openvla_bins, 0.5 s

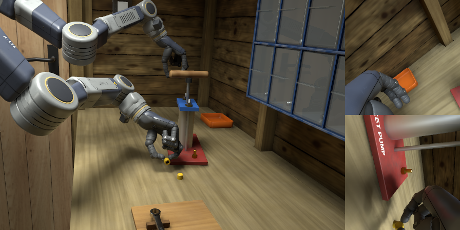R -12 122 822, 16 90 -40, 95 -3 32, 3, tips 18 34 106, 18 57 108, 6 45 63, -10 41 57, -22 41 51. L 5 -146 1114, -6 96 27, -97 1 -25, 26, tips 15 -26 124, 24 -67 126, 6 -67 125, -10 -40 66, -22 -39 59. Base. Camera 377, 5 -96 -27

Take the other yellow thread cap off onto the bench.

107 117 144 192 113 149 0 128 128 128 128 128 128 128 128 128 128 128 128 128 128 128 128 128 128 128 128 128 69 128 128 128 128 128 128 128 128 128 128 128 128 128 128 128 128 128 128
